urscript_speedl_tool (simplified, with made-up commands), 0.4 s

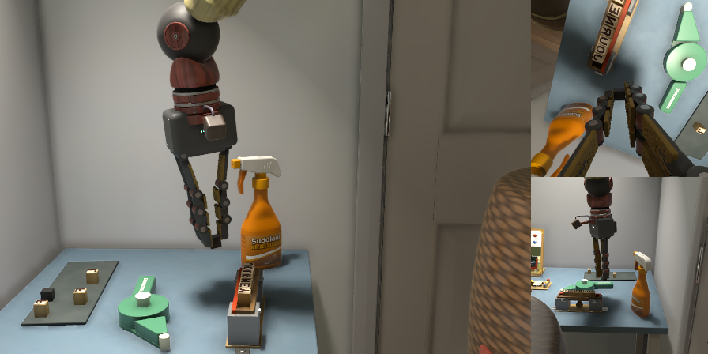R -80 272 799, 8 99 7, -91 10 -39, 15. Base. Camera 381, 0 24 97, 100 1 0

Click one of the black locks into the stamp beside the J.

speedl(in_tool([0.067, -0.079, 0.025, 0.18, 0.11, 0.90]), a=5)
rq_move(254)
set_base([0.000, 0.000, 0.000])
